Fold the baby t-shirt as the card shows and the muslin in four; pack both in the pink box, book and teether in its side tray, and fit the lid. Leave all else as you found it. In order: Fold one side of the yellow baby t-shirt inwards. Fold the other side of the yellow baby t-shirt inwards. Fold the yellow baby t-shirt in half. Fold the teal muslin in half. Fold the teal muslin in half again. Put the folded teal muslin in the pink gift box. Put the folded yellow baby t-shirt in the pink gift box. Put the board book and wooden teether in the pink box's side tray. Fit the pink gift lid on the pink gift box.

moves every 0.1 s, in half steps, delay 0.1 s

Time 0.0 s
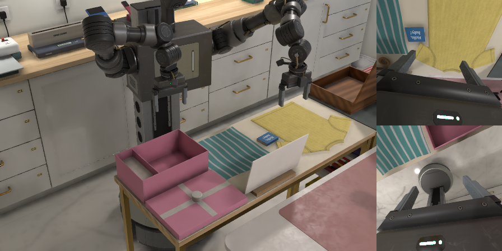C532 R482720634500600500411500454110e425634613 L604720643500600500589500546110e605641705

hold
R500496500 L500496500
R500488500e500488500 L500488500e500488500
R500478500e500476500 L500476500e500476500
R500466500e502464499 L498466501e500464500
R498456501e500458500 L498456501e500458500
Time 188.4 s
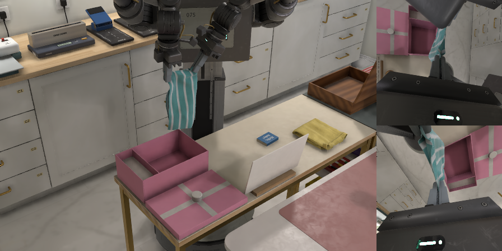C532 R485673599493599512548514414003e434587617 L507669612448584485452486587002e601587626

B481499570
B483499566
B486499556
B488499544
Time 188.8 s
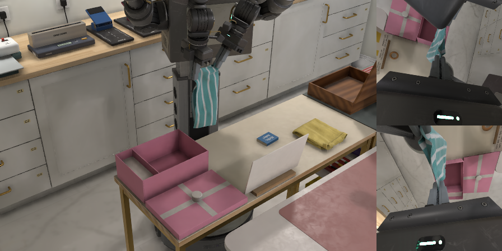C532 R507673603491599511565514425003e454587609 L527669620452584474435486575002e616587652

B492500529
R495500497 B496500513
L495500497
hold
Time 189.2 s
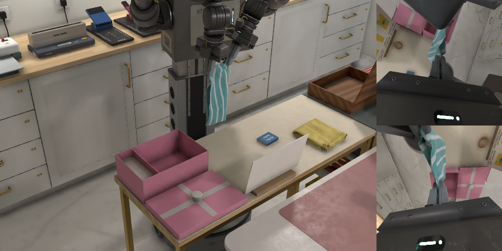C532 R518672607490599509572514432003e464587608 L535669625455584469428486568002e621587666

hold
hold
L503500503
hold
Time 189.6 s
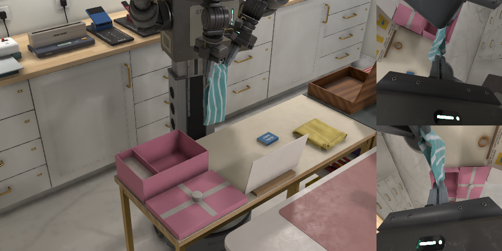C532 R517673606490599510572514432003e463587608 L534669624455584470428486568002e620587666

R497500500
hold
hold
hold
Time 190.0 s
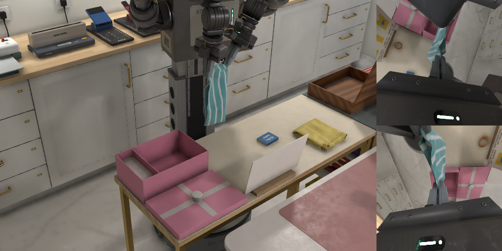C532 R517673606490599510572514432003e463587608 L534669624455584470428486568002e620587666

hold
hold
hold
R498504504 L498504504
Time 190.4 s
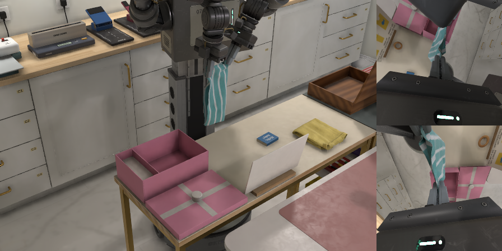C532 R517673606490599510572514432003e463587608 L534669625455584470428486568002e620587666

R496508511501502502500 L497508508501500502500
R495512515503502503500 L496510514504502502500
R493514516503502503500 L497512515505502503500
R493516519504502502500 L496516520505504503500
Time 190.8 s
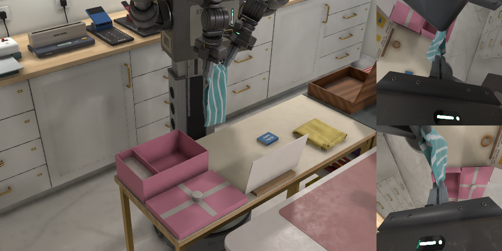C532 R516674608489599511571516431003e463587607 L534671626454584471429485569002e620588665

R491518523505502503500 L494520521505504503500
R489522528507502505500 L492524525507504502500
R489526530505504506500 L491526526508504503500
R489528533507504505500 L492530531508504503500
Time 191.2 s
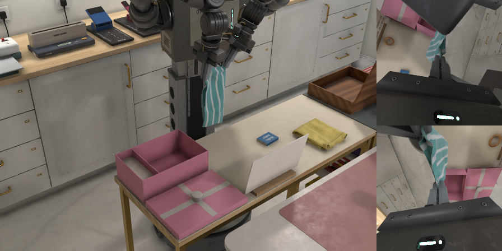C532 R514679613486598514569520431003e463590605 L533675631452584476431480570002e622591663

R487530534508504506500 L492532533510504505500
R486532536508504506500 L492532533510504505500
R487534537508506506500 L489532533510506505500
R486534539510506505500 L489534533510506505500e501526483
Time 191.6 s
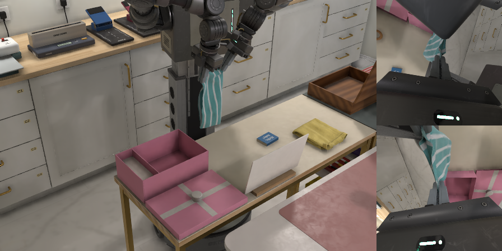C532 R512685620483597519566526430003e464594602 L531681637448584483434474570002e623596660

R486534539511506507500 L489534536511506507500
R484534543511506507500e510524487 L488534539512506505500
R485534544511506507500e510526487 L488534539512508505500
R484534543511506507500 L490536538512508505500
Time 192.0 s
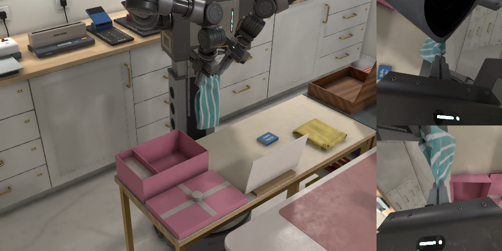C532 R509692629480594527562534429003e466600599 L528688644445583491438466571002e623602656

R487534537511504507500 L492536533510506505500
R492534525507504505500 L495534522508504503500
R499532511 L501534510
R511530491 L512532492
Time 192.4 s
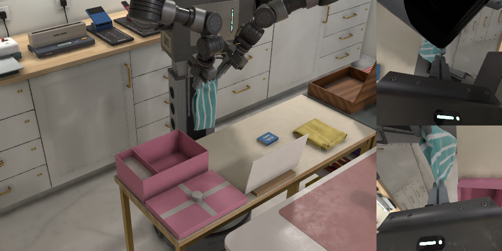C532 R507699635477592533558540429003e468606596 L527696650442581499442459571002e624610652

R522526476 L523528478
R528520468 L530520467
R531514466 L533514464499500498500e522510510
R531510463499500498500 L531510466e520502512
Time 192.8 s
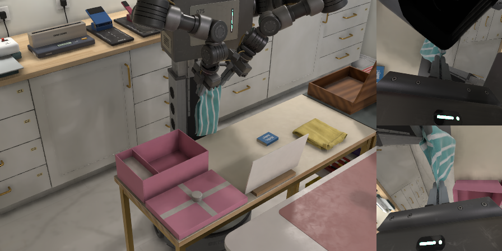C532 R511704630477591533558540429003e472611594 L531701645442581499442459570002e627616652

R528508462497500497500 L530508464496500498500
R530508464496500495500 L530508464496500495500
R530512464495500497500 L531510466496500495500
R530516464495500497500 L531514466497500497500
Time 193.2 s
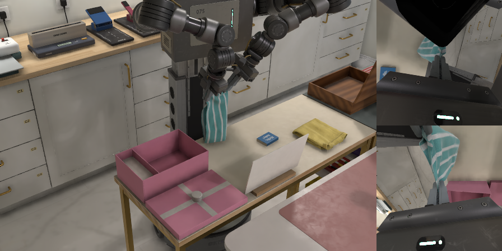C532 R517706623479592532559538429003e476612594 L537702638444583497441462572002e631617654

R531518466 L530518467496500498500
R530518467497500497500e524506503 L528522468496500498500
R527522467496500495500 L528522468496498498500
R525524468495500497500 L526524469495498497500
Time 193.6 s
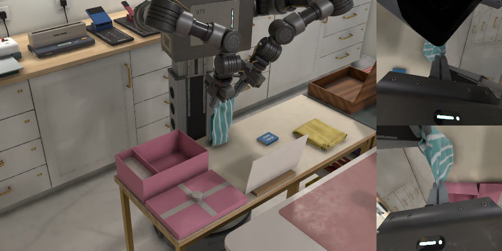C532 R523710616480593530559536428003e481614595 L543706631444583495441465572002e634620655

R526526469495500497500 L526526469
R526528469495500497500 L525528471495500497500
R525528471496500495500 L525528471e504514499
R523530472496500495500 L523530472495500497500
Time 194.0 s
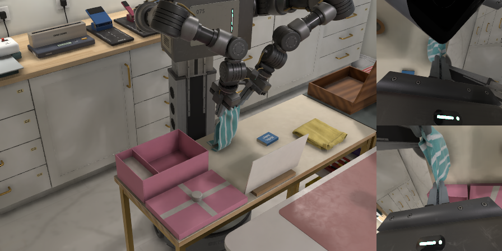C532 R528715610482595526560532427003e485617595 L548712625446584492440468573002e636624655

R522530473 L522530473496500495500
R520532475495500497500 L520532475496500495500
R520532475495500497500 L522534476496500495500
R520534475496500495500 L520536477495500497500
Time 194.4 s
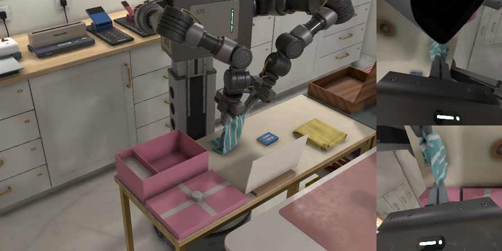C532 R533722604484596524561528426003e489622595 L553718619448585490439471574002e636627654

R520536475496500495500 L520536477
R519538476495500497500 L520538477497500497500
R519538476495500497500 L520538477496500495500
R520538477 L519538479
